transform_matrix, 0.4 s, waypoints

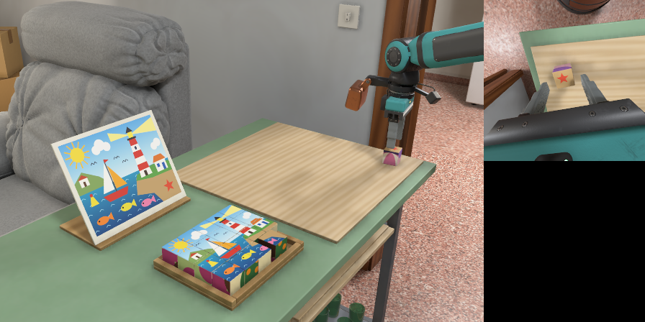R 557 -209 76, 0 1 -100, -15 99 1, 62. Camera 114 1014 577, 56 -72 -42, -79 -62 1
matrix: -0.989 -0.148 -0.002 0.557 -0.148 0.989 0.005 -0.209 0.001 0.006 -1.000 0.076; gripper: 0.062

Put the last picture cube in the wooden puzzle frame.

matrix: -0.990 -0.142 -0.002 0.557 -0.142 0.990 0.004 -0.208 0.001 0.004 -1.000 0.057
